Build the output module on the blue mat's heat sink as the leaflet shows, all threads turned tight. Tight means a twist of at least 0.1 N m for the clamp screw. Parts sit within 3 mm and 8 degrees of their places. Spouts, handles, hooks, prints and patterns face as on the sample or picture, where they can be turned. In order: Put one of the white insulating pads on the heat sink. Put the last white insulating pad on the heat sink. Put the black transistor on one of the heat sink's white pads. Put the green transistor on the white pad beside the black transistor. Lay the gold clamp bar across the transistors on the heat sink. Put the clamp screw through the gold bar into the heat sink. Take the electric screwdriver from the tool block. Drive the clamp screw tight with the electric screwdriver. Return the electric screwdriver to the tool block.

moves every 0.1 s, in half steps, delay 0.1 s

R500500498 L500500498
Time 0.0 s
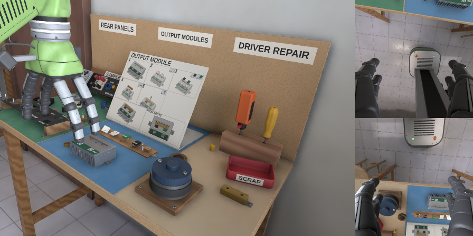C522 R447549354500600500413500550126t518426647i518574647m482574647r482426647e428514285 L382549387500600500587500450126t518574647i518426647m482426647r482574647e339514328

B501499504
B505498514
B511497529
B517495544
B521494557
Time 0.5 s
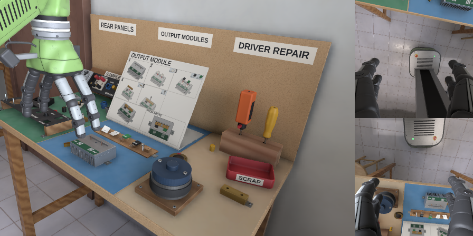C522 R445549359500600500411500545126t518426647i518574647m482574647r482426647e429514288 L378549388500600500589500455126t518574647i518426647m482426647r482574647e339514328

R502502506 B525493566
B528492573
B529491577
B529492578
L498498498 B528493575
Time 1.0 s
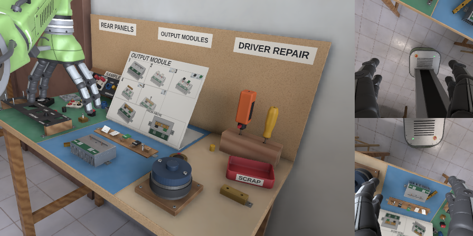C522 R435549386500600500402500521126t518426647i518574647m482574647r482426647e437514311 L364549397500600500598500479126t518574647i518426647m482426647r482574647e340514329

B526493570
B523493562
B519494551
B514496538
B508497523
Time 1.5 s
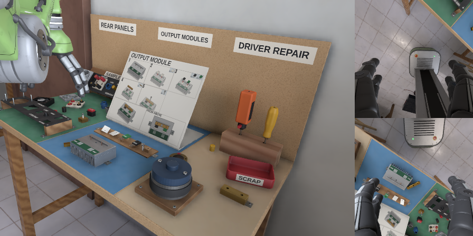C522 R421549407500600500400500499126t518426647i518574647m482574647r482426647e439514335 L348549402500600500600500501126t518574647i518426647m482426647r482574647e341513329

hold
hold
hold
R500498498
hold
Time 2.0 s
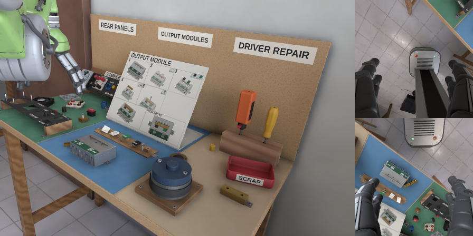C522 R419549408500600500400500497126t518426647i518574647m482574647r482426647e439514339 L346549401500600500600500503126t518574647i518426647m482426647r482574647e341513329

hold
hold
hold
hold
hold
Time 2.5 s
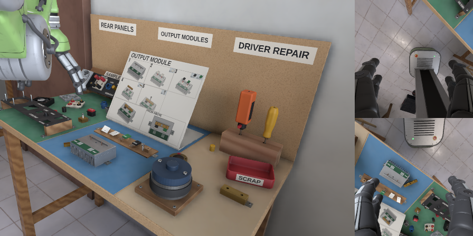C522 R419549408500600500400500497126t518426647i518574647m482574647r482426647e439514339 L346549401500600500600500503126t518574647i518426647m482426647r482574647e341513329

hold
hold
hold
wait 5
R506508504500506500500t500501500i500499500m500499500r500501500
R514520511500514500500t500507500i500494500m500494500r500506500
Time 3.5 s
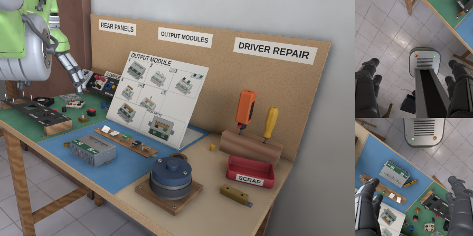C522 R419549408500600500400500497126t518426647i518574647m482574647r482426647e439514339 L346549401500600500600500503126t518574647i518426647m482426647r482574647e341513329

R525536521500522500500t500512500i500488500m500488500r500512500
R533548531500530500500t500511500i500489500m500489500r500511500e499528514
R541558536500536500500t500509499i500489499m500489499r500511499e501522514
R546564540502542500500t500506500i500489500m500489500r500511500
R548566540502544500500t500505500i500489500m500489500r500511500
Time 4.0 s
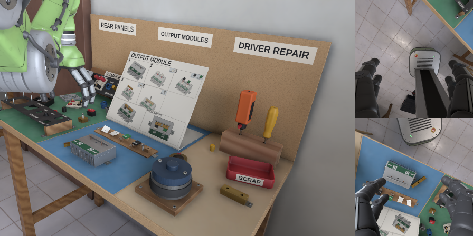C522 R427561415500600499402500521103t518440647i518559647m482559647r482441647e439520343 L346549401500600500600500503126t518574647i518426647m482426647r482574647e341514329

R548566542502544500500t500505500i500488500m500488500r500512500
R543562538502540500500t500506500i500489498m500489498r500511498e503526524
R539554535502534498500t500508500i500490496m500490496r500510496
R529542523502526498500t500509500i500495497m500495497r500505497
R521528515502518500500t500509498i500498497m500498497r500502497
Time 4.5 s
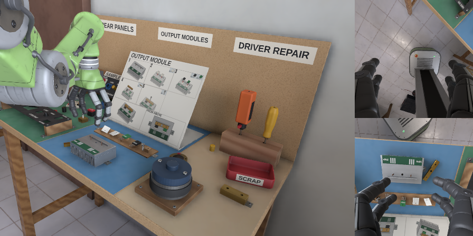C522 R438577425500600499415500553076t518450647i518542644m482542644r482458644e439528349 L346549401500600500600500503126t518574647i518426647m482426647r482574647e341514329

R510514506502510500500t500503498i500499499m500499499r500501499
R504502502t500506500i500485497m500485497r500515497
Rt500503498i500500499m500500499r500500499
Rt500511499i500489498m500489498r500511498
Rt500501497i500507501m500507501r500493501
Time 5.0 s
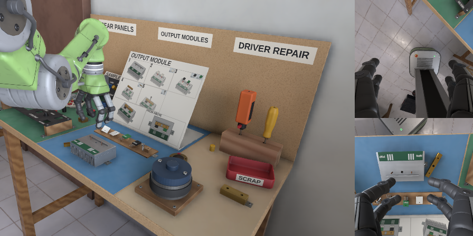C522 R440579427500600500419500559060t518459645i518535642m482535642r482465642e440530351 L346549401500600500600500503126t518574647i518426647m482426647r482574647e341514329

Ri500506501m500506501r500494501
hold
R500498496
Rt500499500
hold
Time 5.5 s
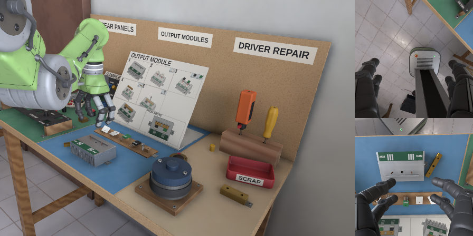C522 R440579427500600500419500558065t518460643i518541643m482541643r482459643e440530351 L346549401500600500600500503126t518574647i518426647m482426647r482574647e341514329

hold
R504506508t500504495i500494493m500494493r500506493
R511516520500498500500t500510489i500489488m500489488r500511488
R517528537t500511489i500488489m500488489r500512489
R524536551500496500500t500508493i500490494m500490494r500510494
R528542561502494500500t500504497i500491498m500491498r500509498
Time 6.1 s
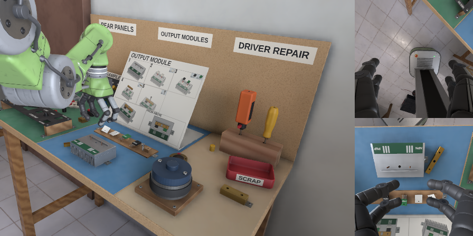C522 R442584432500600500418500558044t518469632i518530632m482530632r482470632e440530355 L346549401500600500600500503126t518574647i518426647m482426647r482574647e341514329

R532546565502494500500t500502499i500494499m500494499r500506499
R530546565502494500500t500504499i500494499m500494499r500506499
R528540559t500505500i500496500m500496500r500504500
R522530543502496500500t500507500
R515520527t500506498i500494497m500494497r500506497
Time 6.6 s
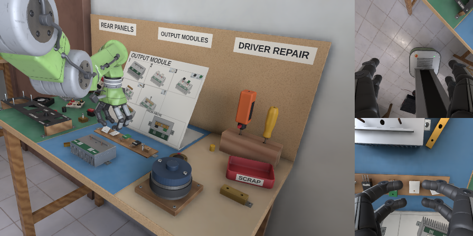C522 R450595448500600499416500554029t518476631i518521631m482521630r482479631e443530371 L346549401500600500600500503126t518574647i518426647m482426647r482574647e341514329

R507508514t500501500i500499500m500499500r500501500
Rt500501499i500496498m500496498r500504498
Rt500507497i500488495m500488495r500512495
Rt500501501i500502501m500502501r500498501
R500500498
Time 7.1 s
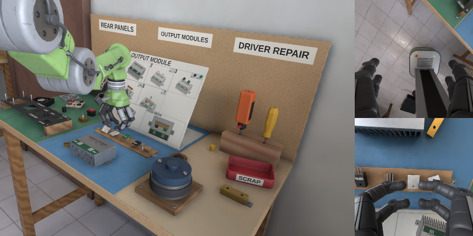C522 R451597451500600500415500553014t518482628i518513627m482513627r482487627e444529375 L346549401500600500600500503126t518574647i518426647m482426647r482574647e341514329

R502508500500504500500
R504516500500508500500
R502524498500508500500
R500526498
R500518498
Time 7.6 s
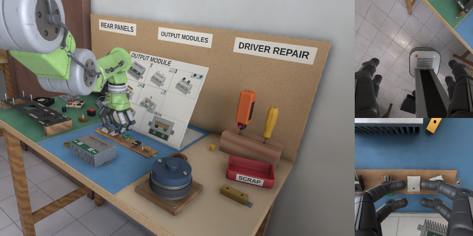C522 R452601451500600500417500556024t518480631i518520630m482520630r482480630e444530375 L346549401500600500600500503126t518574647i518426647m482426647r482574647e341514329

hold
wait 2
Rt500502500i500498500m500498500r500502500
Rt500503499i500497499m500497499r500503499
Rt500503500i500498500m500498500r500502500
Rt500501500
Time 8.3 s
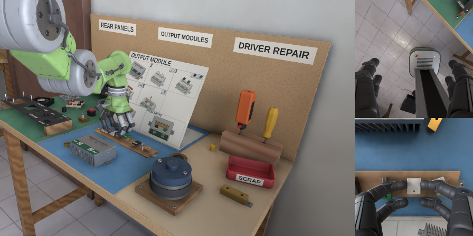C522 R452602451500600500418500557020t518482631i518518630m482518630r482482630e444530375 L346549401500600500600500503126t518574647i518426647m482426647r482574647e341514329

Rt500502499i500496499m500496499r500504499
Rt500499500i500499500m500499500r500501500
Rt500501499i500497499m500497499r500503499
Rt500503498i500495498m500497498r500503498
R500492498
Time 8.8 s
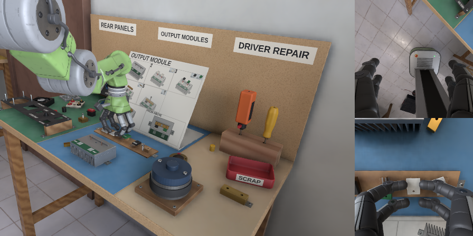C522 R452602451500600500418500557018t518482630i518517630m482515630r482485630e444530375 L346549401500600500600500503126t518574647i518426647m482426647r482574647e341514329

R498480496t500504499i500494498m500496499r500504499
R496462492
R493444484
R487440468t500504498
R476452447t500503498i500495498m500501500r500499500
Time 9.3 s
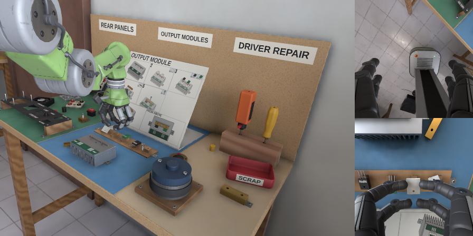C522 R451594450500600500418500557018t518483631i518517631m482511628r482489628e444530373 L346549401500600500600500503126t518574647i518426647m482426647r482574647e341513329

R465472427i500496498m500502501r500498501
R461492417t500502498i500497498m500503501r500497501
R461504415t500501499i500498499
R465508421m500502501r500498501
R472506435
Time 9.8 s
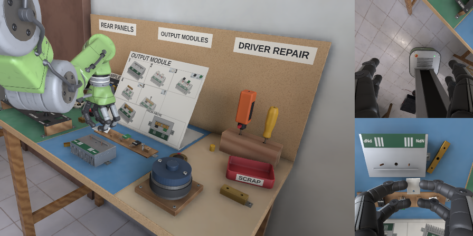C522 R442590431500600501418500557018t518483630i518517631m482514629r482486629e440533356 L346549401500600500600500503126t518574647i518426647m482426647r482574647e341513329

R480506453t500503499i500496498m500499500r500501500
R487504472i500495498m500498499r500502499
R493502486t500504499i500494498m500497499r500503499
hold
hold
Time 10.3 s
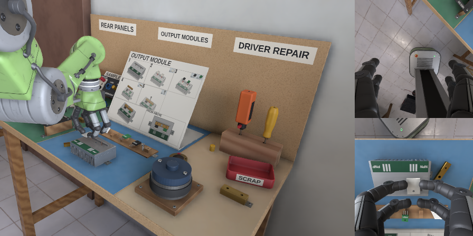C522 R438591423500600500417500557018t518483631i518517631m482512629r482488629e440534346 L346549401500600500600500503126t518574647i518426647m482426647r482574647e341513329

Ri500495498m500501501r500499501
R500500498500502500500t500503499i500496498m500502501r500498501
R500500498500504500500t500502499i500497498
R500502498i500497499m500502501r500498501
R500506500500502500500
R500510498
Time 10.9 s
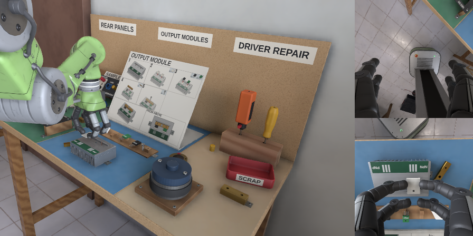C522 R438591423500600500419500558018t518483631i518517631m482513630r482487630e440534346 L346549401500600500600500503126t518574647i518426647m482426647r482574647e341514329

R500512498i500498499
R502514498m500501500r500499500
R502518498
R500516498502500500500
hold
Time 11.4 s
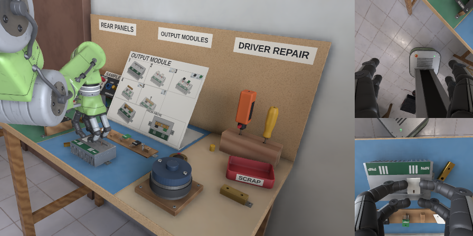C522 R438595423500600500419500558018t518483631i518517631m482514630r482486630e440535346 L346549401500600500600500503126t518574647i518426647m482426647r482574647e341514329

hold
Ri500497498m500499500r500501500
Rt500502499i500496498
Rt500501500i500498499
Rt500500501i500500501m500501500r500499500
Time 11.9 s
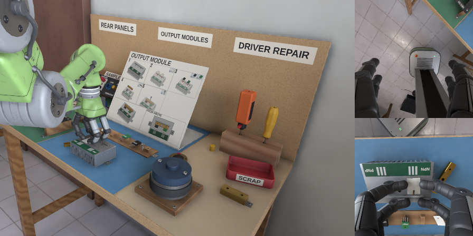C522 R438596423500600500419500558018t518483631i518517631m482514630r482486630e440536345 L346549401500600500600500503126t518574647i518426647m482426647r482574647e341514329

Rt500499500i500501500m500502500r500498500
Rt500498500i500502500m500503500r500497500
Rt500497500i500503500m500503500r500497500
Rt500496500i500504500m500504500r500496500
Rt500495500i500504500
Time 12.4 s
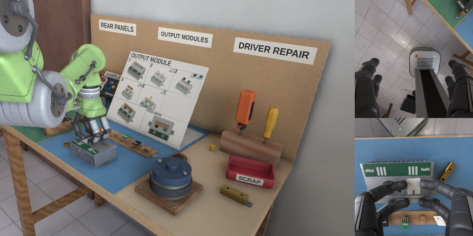C522 R438596423500600500419500558021t518482631i518518631m482516630r482484630e440536345 L346549401500600500600500503126t518574647i518426647m482426647r482574647e341514329

hold
Rt500498500
Rm500501500r500499500
R500490500t500501500
R500474500
